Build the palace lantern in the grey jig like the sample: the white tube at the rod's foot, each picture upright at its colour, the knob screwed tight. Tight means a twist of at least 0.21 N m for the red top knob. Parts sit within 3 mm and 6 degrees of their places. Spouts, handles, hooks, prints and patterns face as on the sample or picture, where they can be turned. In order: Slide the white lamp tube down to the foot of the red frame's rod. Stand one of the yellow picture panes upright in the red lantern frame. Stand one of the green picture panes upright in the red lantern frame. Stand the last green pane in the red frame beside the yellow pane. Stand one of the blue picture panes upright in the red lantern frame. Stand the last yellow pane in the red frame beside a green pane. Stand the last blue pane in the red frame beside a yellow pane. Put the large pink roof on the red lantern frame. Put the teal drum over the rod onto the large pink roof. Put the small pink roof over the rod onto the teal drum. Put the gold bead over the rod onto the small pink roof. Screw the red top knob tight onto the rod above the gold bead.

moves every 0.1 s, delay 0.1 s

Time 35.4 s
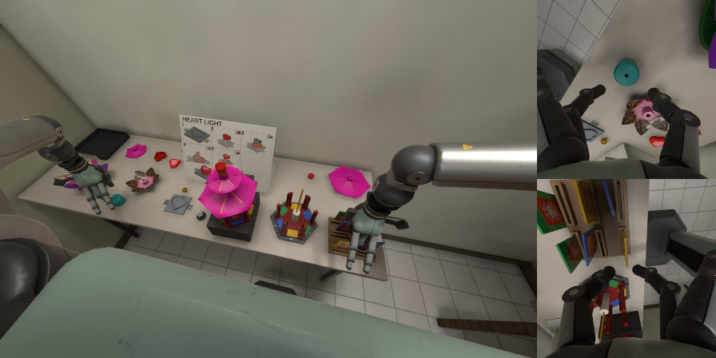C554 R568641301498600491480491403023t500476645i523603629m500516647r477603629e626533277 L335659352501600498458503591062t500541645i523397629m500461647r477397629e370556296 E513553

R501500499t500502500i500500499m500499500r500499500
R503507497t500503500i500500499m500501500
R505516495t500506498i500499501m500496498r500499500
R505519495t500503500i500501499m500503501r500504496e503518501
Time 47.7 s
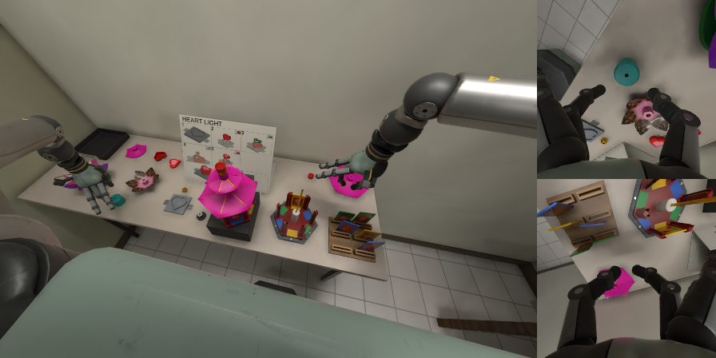C554 R568620333492600505411490545015t500483644i523602629m500516646r477601631e623528278 L335659352501600498458503591062t500541645i523397629m500461647r477397629e370556295 E513553

R531520490499543500500
R531521490499544500500e514515486
R531522491500544500500e513515486
R530521491501541500500e511515487
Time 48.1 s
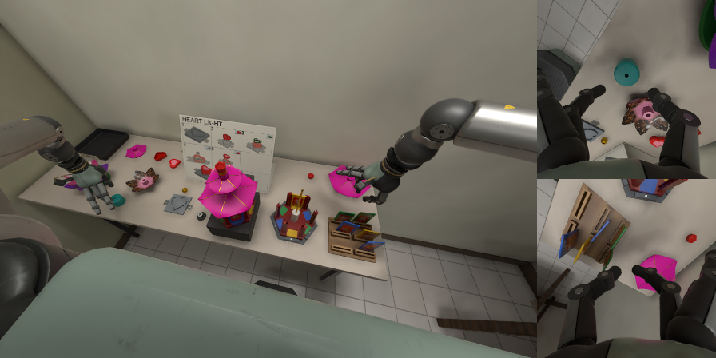C554 R582629330496600509458491590015t500483644i523602629m500516646r477601631e631536271 L335659352501600498458503591062t500541645i523397629m500461647r477397629e370556296 E513553

R529521491500535500500e509514489
R525520492500526500500e506511492
R518516494500514500500e506511492
R511509497e504510495
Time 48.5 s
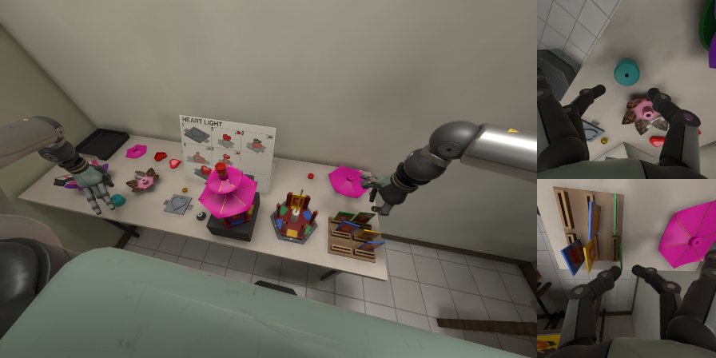C554 R594639326501600510510490599015t500483644i523602629m500516646r477601631e635542266 L335659352501600498458503591062t500541645i523397629m500461647r477397629e370556296 E513553

R506505498
R502502498501500500500
hold
R501499499500500500500
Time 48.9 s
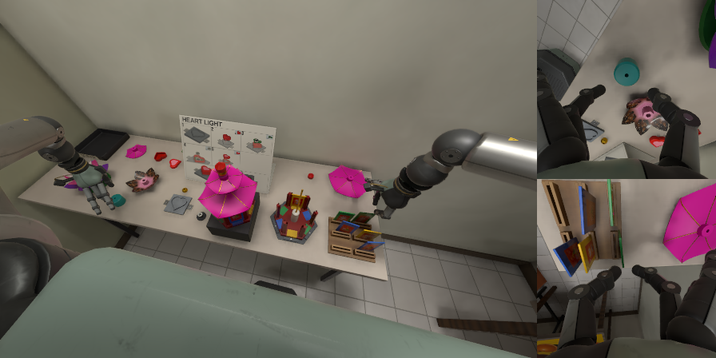C554 R597642326501600510513490599015t500483644i523602629m500516646r477601631e636545263 L334659352501600498458503591062t500541645i523397629m500461647r477397629e370556296 E513553

hold
hold
hold
R497508498
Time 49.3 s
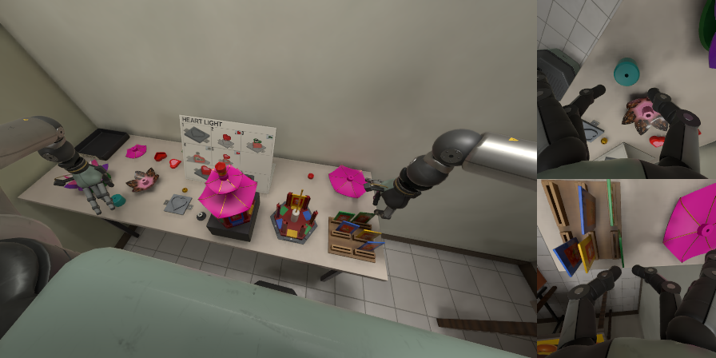C554 R597642326501600510513490599015t500483644i523602629m500516646r477601631e636545263 L335659352501600498458503591062t500541645i523397629m500461647r477397629e370556296 E513553

R494516497500499500500
R495519497
R497518498
R499516499
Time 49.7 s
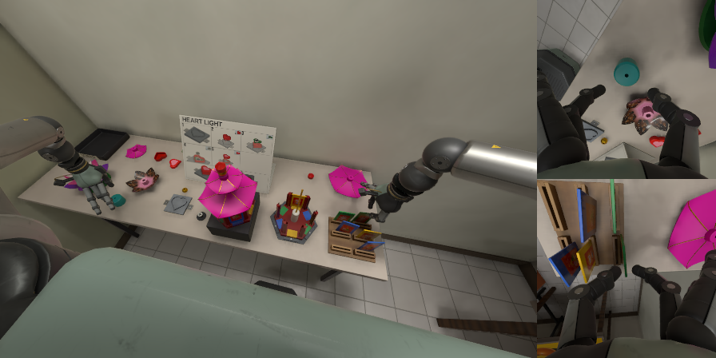C554 R595649325501600509512490599015t500483644i523602629m500516646r477601631e636547265 L335659352501600498458503591062t500541645i523397629m500461647r477397629e370556296 E513553

R500514498m500499500r500502498
R501509498t500504500m500496500
hold
R501500499m500496500
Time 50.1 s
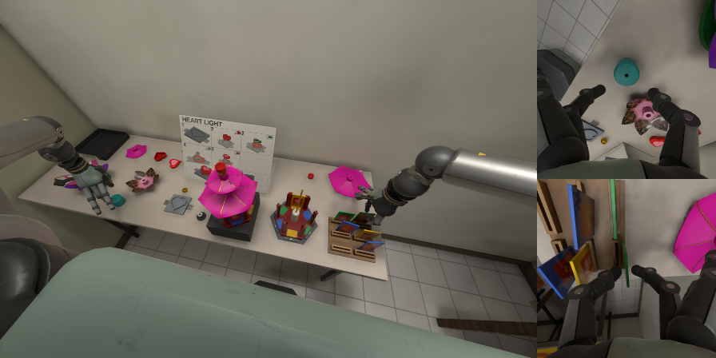C554 R594654325501600510512490599012t500484644i523602629m500514646r477600631e635550267 L335659352501600498458503591062t500541645i523397629m500461647r477397629e370556296 E513553

Rt500504500m500496500
Rt500504500m500496500
Rm500496500
Rt500504500m500495500
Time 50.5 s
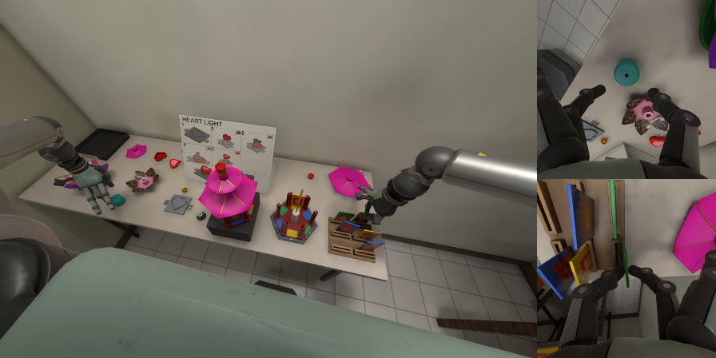C554 R595654325501600510512490599003t500489644i523602629m500510646r477600631e635551267 L335659352501600498458503591062t500541645i523397629m500461647r477397629e370556296 E513553

Rt500499500m500499500
Rt500505498i500498502m500491496r500501499
Rt500510495i500495504m500483491r500498502
R500498499t500515492i500494505m500478487r500495504
R500489499i500494505r500493505
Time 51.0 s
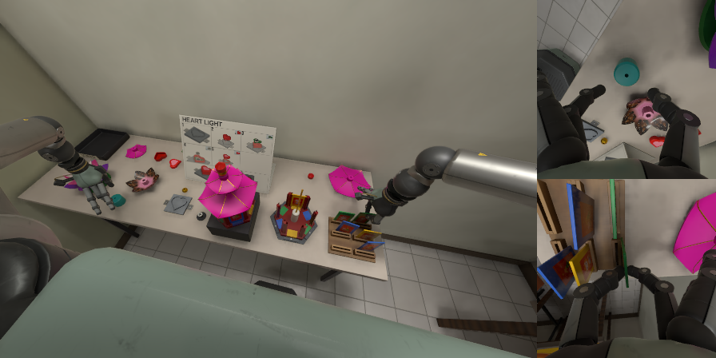C554 R595654325501600510512490599000t500490644i523600632m500507646r477599633e635550267 L335659352501600498458503591062t500541645i523397629m500461647r477397629e370556296 E513553

R501478499t500514493i500494505m500479489r500493505e500487499
R501466499i500493505r500493505
R500457499500498500500i500493505r500493504
R499452498500491500500i500493504r500493504
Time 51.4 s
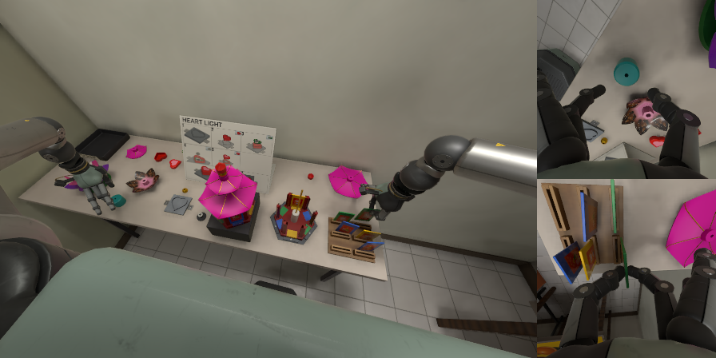C554 R595643325501599510512490599000t500491644i523592637m500507646r477591639e636546265 L335660352501600498458503591062t500541645i523397629m500461647r477397629e370556296 E513553

R497451497500485500500i500493504r500495503e499472493
R493453495500483500500i500493504r500494503e496466494
R488454493500482500500i500493504r500494503e494463494
R481459489499483500500i500493503r500496502e494471497
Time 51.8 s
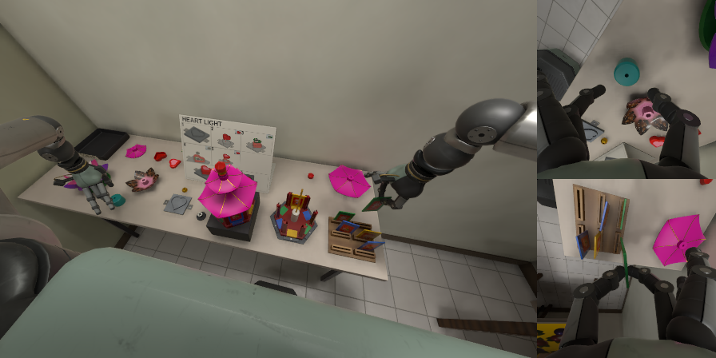C554 R592621324499599511490489599000t500491644i523584642m500507646r477583643e636534261 L334658352501600498458503591062t500541645i523397629m500461647r477397629e370556296 E513553

R474466485499483500500r500496502e492473499
R467476481500482500500e489474502
R462485479500482500500e489480507
R458494479499483501500e488488514
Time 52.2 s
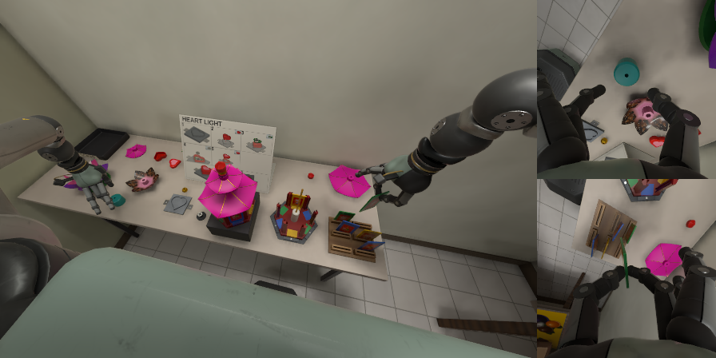C554 R579608317497599510464490593000t500491644i523578644m500507646r477579645e633521259 L335658352501600498458503591062t500541645i523397629m500461647r477397629e370556296 E513553

R457501481500483501500e486492519
R458508483500483501500e483495524
R457512486500483501500e479497529
R458516493500482501500e477505535
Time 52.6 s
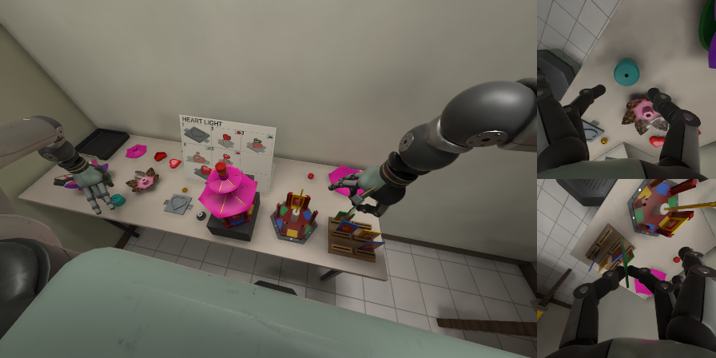C554 R560610310495599508441490580000t500491644i523578644m500507646r477579645e627517267 L335659352501600498458503591062t500541645i523397629m500461647r477397629e370556296 E513553

R459519502500483501500e473511539
R465521513500490501500
R472521519500496500500
R481518515
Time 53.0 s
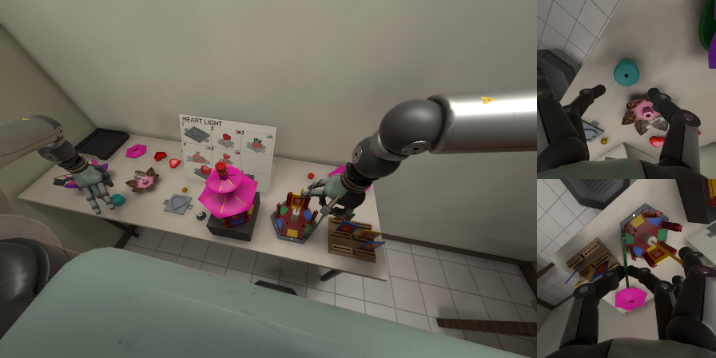C554 R543619313493600507426490567000t500491644i523578644m500507646r477579645e615519283 L335659352501600498458503591062t500541645i523397629m500461647r477397629e370556296 E513553

R490514508
R498507502501500501500
R501502499
hold
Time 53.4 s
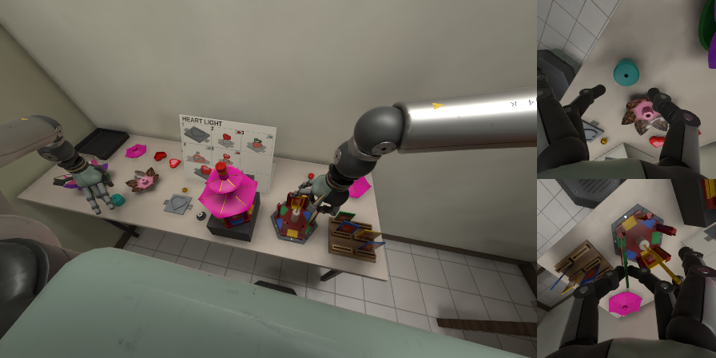C554 R539624317493599507426490566000t500491644i523578644m500507646r477579645e609523290 L335658352501600498458503591062t500541645i523397629m500461647r477397629e370555295 E513553

hold
hold
hold
hold
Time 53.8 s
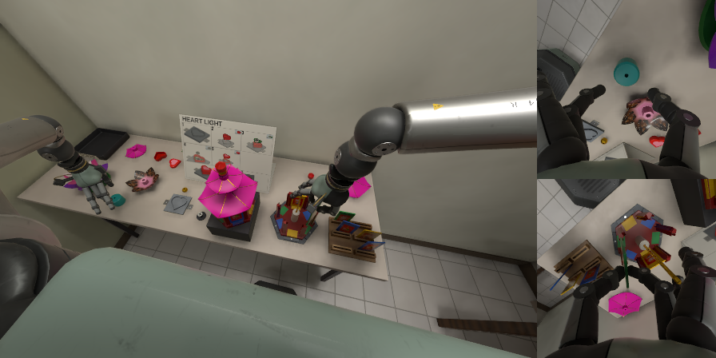C554 R539624317492599507426490566000t500491644i523578644m500507646r477579645e609524290 L335658352501600498458503591062t500541645i523397629m500461647r477397629e370556295 E513553

hold
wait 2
R502501500
R503503502
R503503502
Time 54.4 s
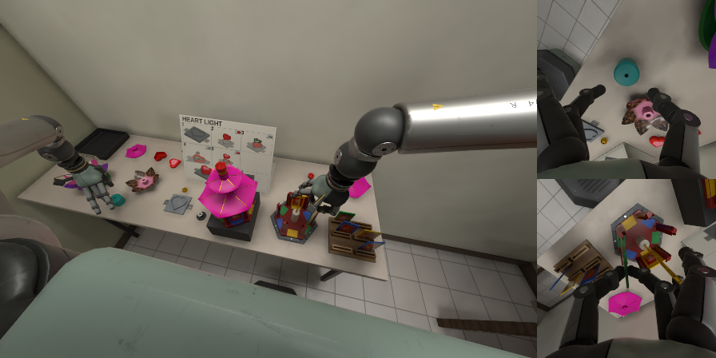C554 R540624317492599507426490566000t500491644i523578644m500507646r477579645e609524290 L335658352501600498458503591062t500541645i523397629m500461647r477397629e370556295 E513553

R503503502
R502504501
R502505500
R501505499
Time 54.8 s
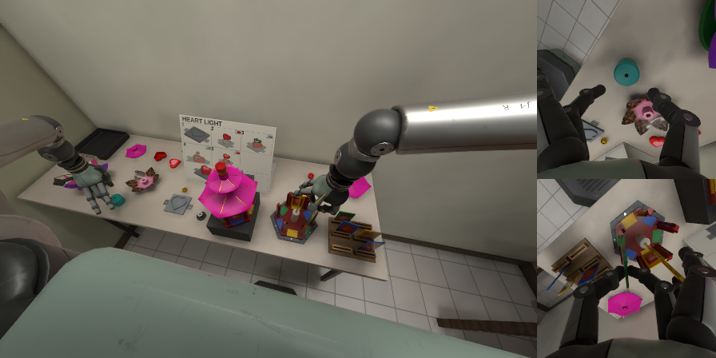C554 R540626318492599507426490566000t500491644i523578644m500507646r477579645e609525290 L335658352501600498458503591062t500541645i523397629m500461647r477397629e370556295 E513553

R501504499
R501504499
R501505499
hold
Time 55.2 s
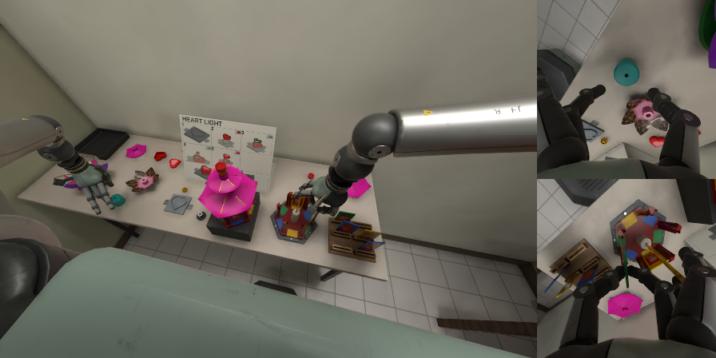C554 R540629318492599507426490566000t500491644i523578644m500507646r477579645e609527291 L335658352501600498458503591062t500541645i523397629m500461647r477397629e370556295 E513553

hold
hold
R501510498499501501500e496506504
R501522498e496512507
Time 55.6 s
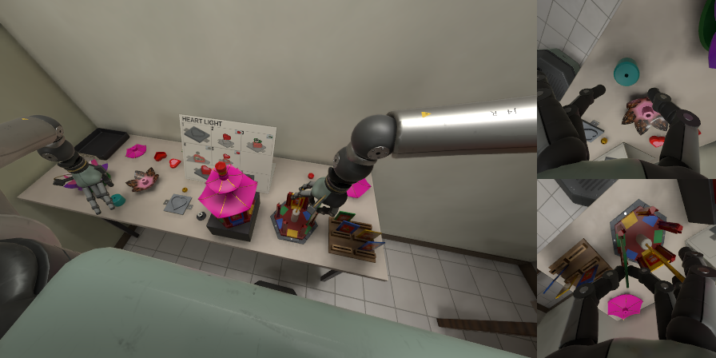C554 R540630319492599507426490567000t500491644i523578644m500507646r477579645e609527291 L335658352501600498458503591062t500541645i523397629m500461647r477397629e370556295 E513553

R501532499
R501537499
R501535497
R501527498
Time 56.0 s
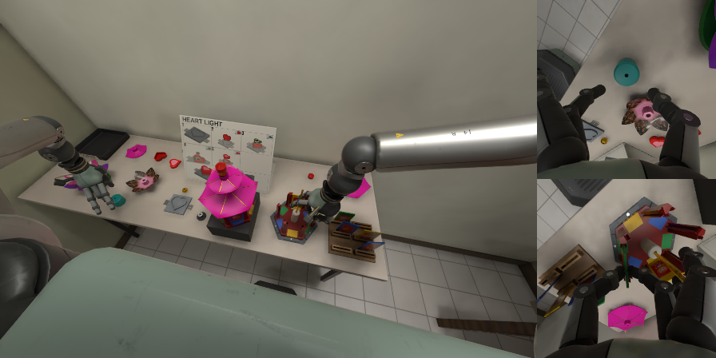C554 R540645318492599506427490567000t500491644i523578644m500507646r477579645e608536294 L335659352501600497458503591062t500541645i523397629m500461647r477397629e370556295 E513553

R501517498
R501509498t500511495m500484492
R501504498t500504499m500494498
Rt500499500m500501500
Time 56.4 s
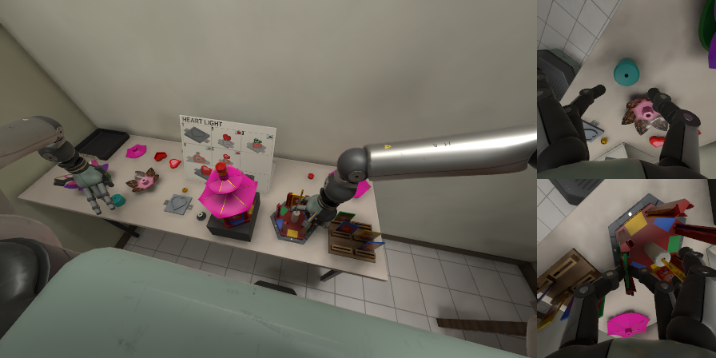C554 R541652318492599506427490567000t500491644i523578644m500507646r477578645e608542296 L335659352501600498458503591062t500541645i523397629m500461647r477397629e370556295 E513553

hold
Rt500499500
R500501499t500498500m500500499
Rt500496500i500502499m500502500r500502499
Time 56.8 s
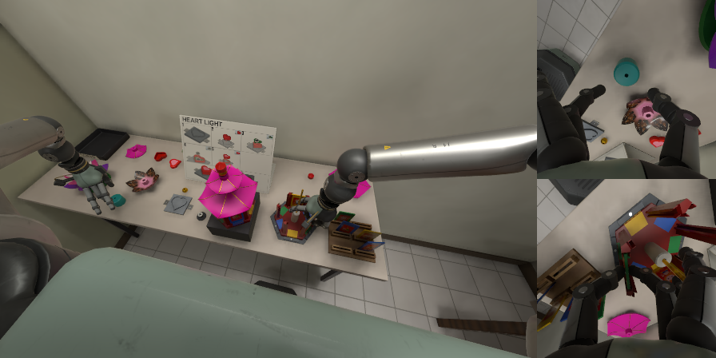C554 R541652318492599506427490567002t500489644i523578644m500509646r477578645e608543296 L335659352501600498458503591062t500541645i523397629m500461647r477397629e370556295 E513553

Rt500493500i500509496m500506500r500509495
Ri500513493m500507500r500514492
Rt500496501i500517490m500505501r500515491
R501497499i500515490r500514490
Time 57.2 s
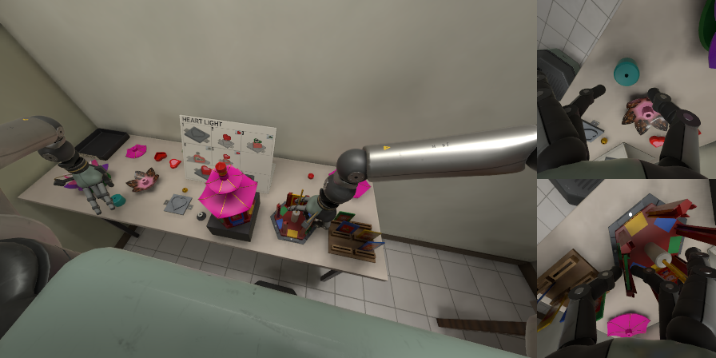C554 R540652318492599506427490567013t500484644i523587640m500514646r477588640e607543296 L335659352501600498458503591062t500541645i523397629m500461647r477397629e370556296 E513553

R501489499i500511492r500511492e500490499
R501478499i500507494r500508494e500483497
R500463499r500505496e501474494
R500452499
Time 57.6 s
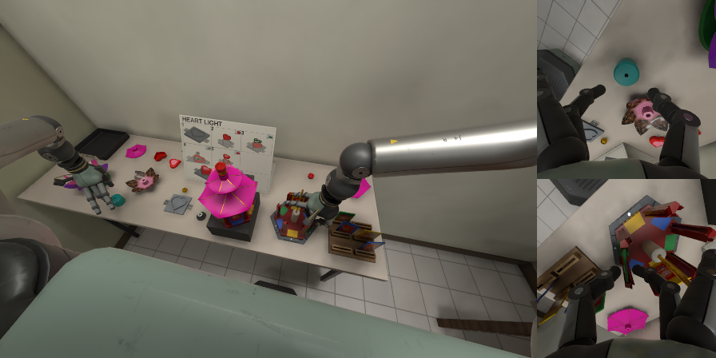C554 R541645318492599506427490567016t500483645i523601631m500516647r477601630e608538295 L335659352501600498458503591062t500541645i523397629m500461647r477397629e370555295 E513553

R501445499
R502444499500498500500
R504448501500489500500r500501499e503468484
R508460502500478500500e503473484
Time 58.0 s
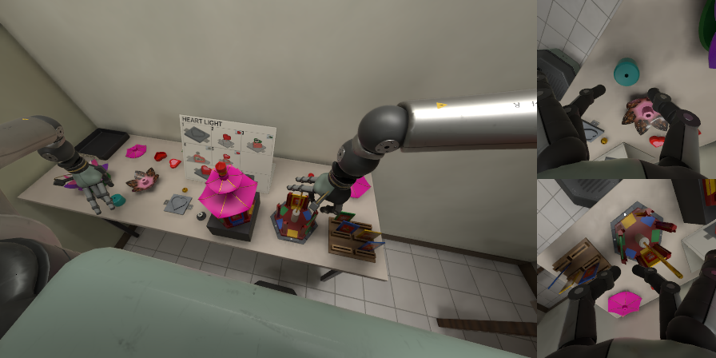C554 R541621318491599507424489565016t500483645i523602629m500516647r477602630e611524289 L335659352501600498458503591062t500541645i523397629m500461647r477397629e370556295 E513553

R518473505500468500500
R529486507500461499500
R536498509500458499500r500502498
R536507509501457500500
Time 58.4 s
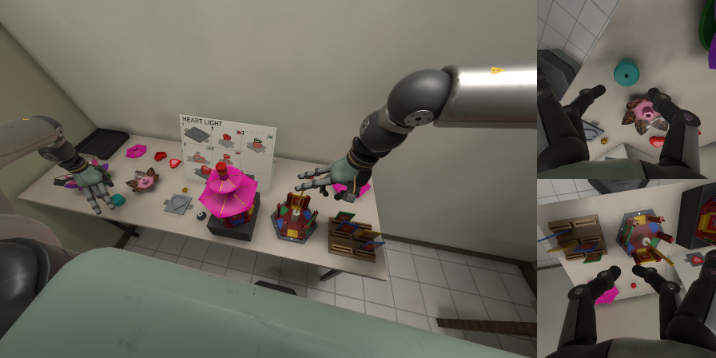C554 R550612321490600501402490520016t500483645i523602629m500516647r477601631e615516281 L335659352501600498458503591062t500541645i523397629m500461647r477397629e370556296 E513553

R533514509501456500500e505502496
R531519508501456500500e500501501
R527522507501457499500e498503505
R524526505501457499500e499512509
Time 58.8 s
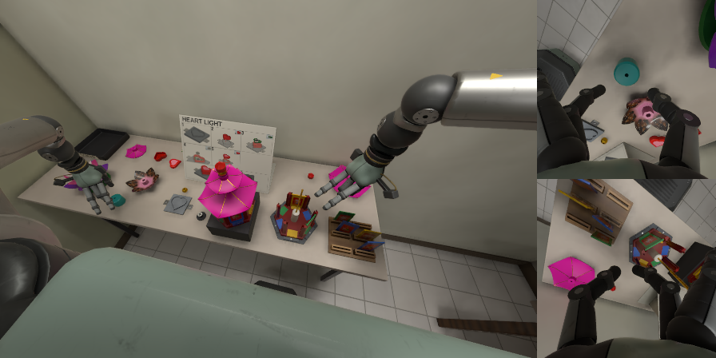C554 R564619325491599495411489456016t500483645i523602629m500516647r477601631e618517278 L335659352501600498458503591062t500541645i523397629m500461647r477397629e370556296 E513553

R520530504501457500500e499519511
R516533503501459500500e499522512
R511533501501462500500e497522513
R507531500501467500500e496522513
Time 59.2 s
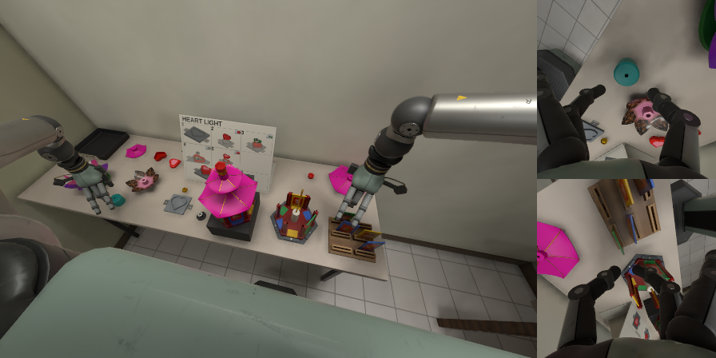C554 R572632327496599491455490411016t500483645i523602629m500516647r477601631e618524282 L335658352501600498458503591062t500541645i523397629m500461647r477397629e370556295 E513553

R503523500501481500500e500520508
R501513499501494500500e501515504
R501506498501499500500
R501503498
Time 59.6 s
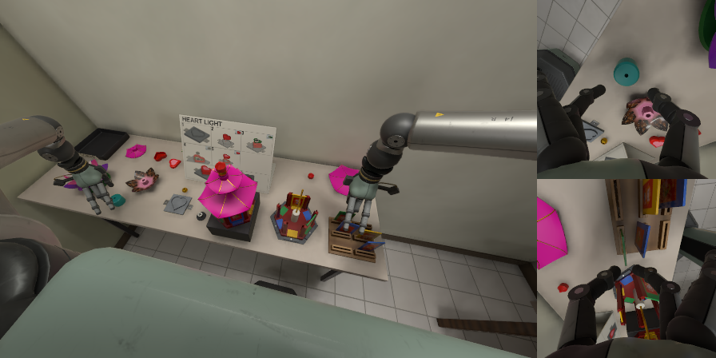C554 R573641327498600490477490403016t500483645i523602629m500516647r477601631e618533286 L335659352501600498458503591062t500541645i523397629m500461647r477397629e370556295 E513553

hold
hold
hold
R504508498500499500500
R507516496
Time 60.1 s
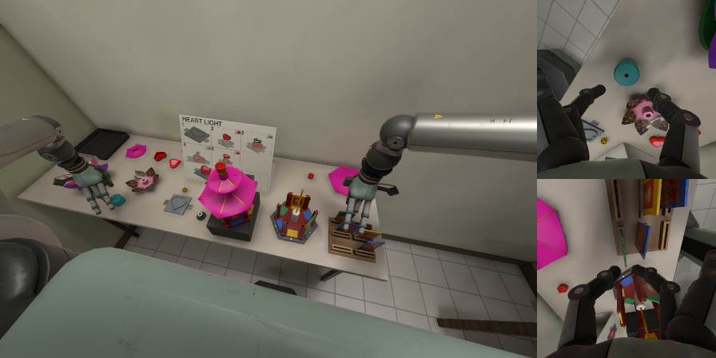C554 R573642327498600491477490403016t500483645i523602629m500516647r477601631e618533286 L335659352501600498458503591062t500541645i523397629m500461647r477397629e370556295 E513553

R507520496
R505518498
R503517498
R501514498t500502500m500497500r500502498
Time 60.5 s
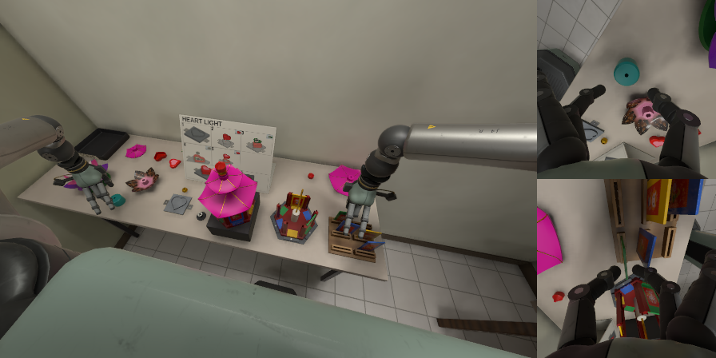C554 R575649326498600490478490403016t500483645i523602629m500516647r477601631e618538286 L335658352501600498458503591062t500541645i523397629m500461647r477397629e370556295 E513553

R500509499t500505500m500494500
hold
R501500499t500505500m500494500r500502498
Rt500505500m500494499
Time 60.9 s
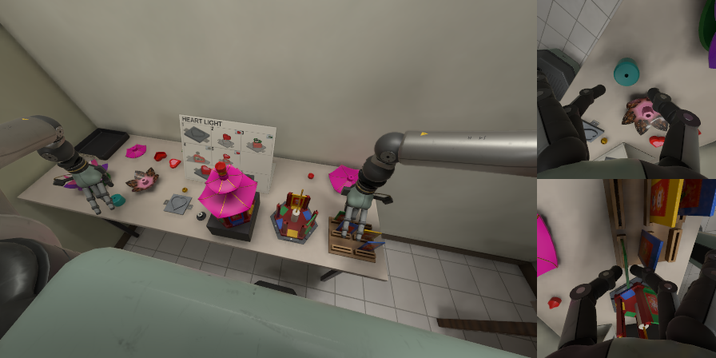C554 R575654326498600490478490403008t500486645i523602629m500512647r477601631e618541287 L335659352501600498458503591062t500541645i523397629m500461647r477397629e370556295 E513553

Rt500505500m500494499
Rt500505500
Rt500503498m500494497r500502498
Rt500508495i500495504m500485492r500499500
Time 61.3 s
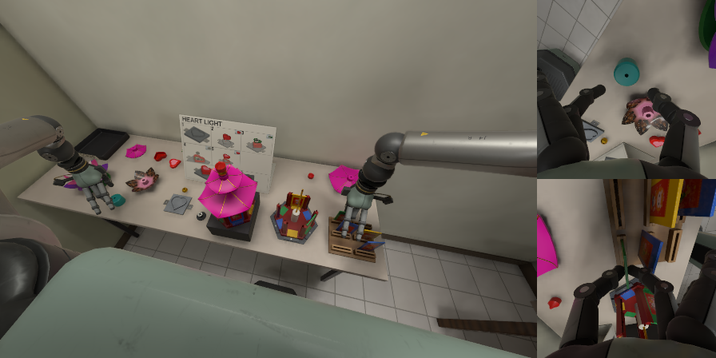C554 R575654326498600491478490403001t500489645i523602629m500508647r477600631e618541287 L335659352501600498458503591062t500541645i523397629m500461647r477397629e370556295 E513553

Rt500513493i500494505m500477487r500496503
Rt500515492i500494505m500477487r500494505
R500498499t500514493i500494505m500478488r500495504
R500489499i500494505r500497502
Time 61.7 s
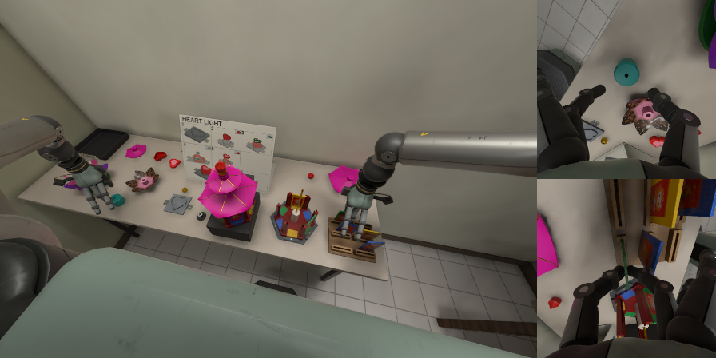C554 R575654326498600491478490403000t500490644i523597633m500506646r477594637e618541287 L335659352501600498458503591062t500541645i523397629m500461647r477397629e370556295 E513553

R501476499500499500500i500493505r500497502
R500462499500498500500i500493504
R497454500500496500500i500493504r500497502e500472493
R488454504500490500500i500493504r500497502e489471501
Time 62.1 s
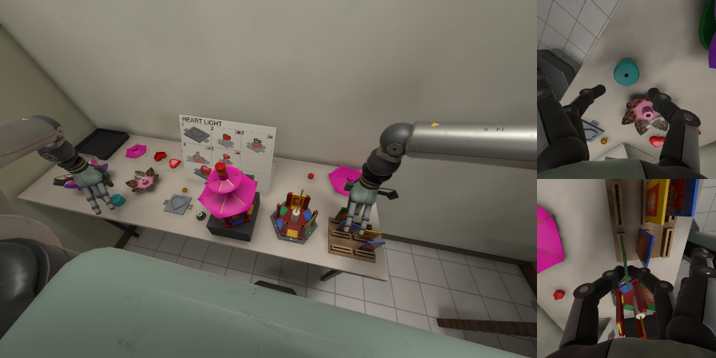C554 R575644326498600491480490403000t500490644i523590639m500506646r477590639e619535285 L335659352501600498458503591062t500541645i523397629m500461647r477397629e370556295 E513553

R477458508500484500500i500493504e480473509
R468463511499482500500i500493504e472478516
R463467514499482500500e466479519
R460473515500482500500e463482519
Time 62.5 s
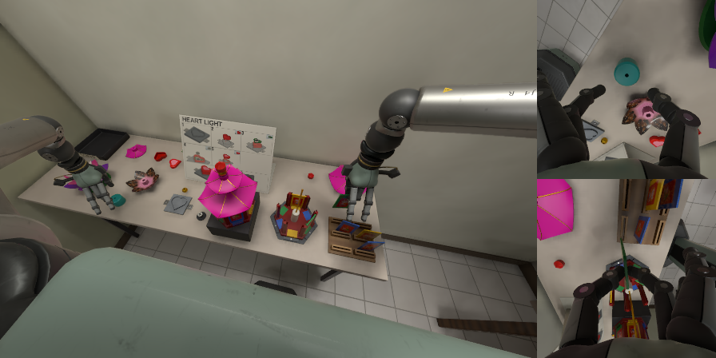C554 R566626330500600490500490400000t500490644i523582643m500506646r477587641e612524287 L335659352501600498458503591062t500541645i523397629m500461647r477397629e370556296 E513553

R458476515500481500500e459484519
R457480514500481500500
R456482515500482500500
R455486515500482500500
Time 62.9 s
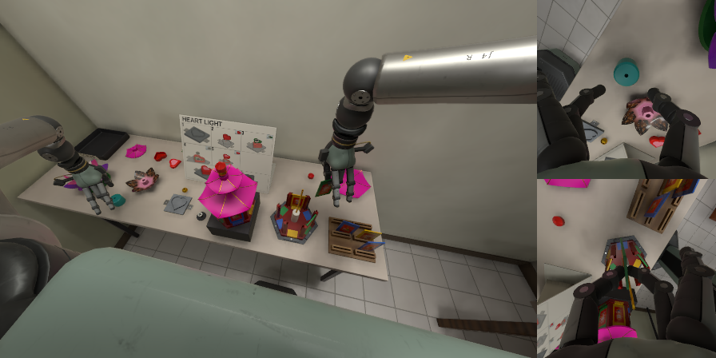C554 R548615337503599490528490405000t500490644i523579645m500506646r477587641e595516295 L335659352501600498458503591062t500541645i523397629m500461647r477397629e370556295 E513553

R454490516500482500500
R454495516500482500500
R452499515501481501500
R456508510501482501500
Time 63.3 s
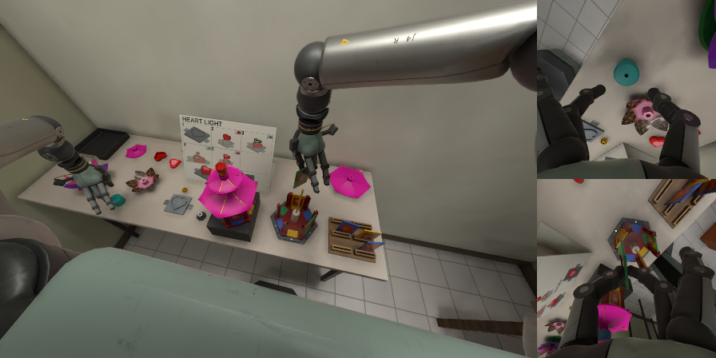C554 R527611344506599491553489416000t500490644i523579645m500506646r477587641e573514301 L335659352501600498458503591062t500541645i523397629m500461647r477397629e370556295 E513553

R464517504500483500500
R490523490500488500500
R514524478501493501500e518505502
R522520479
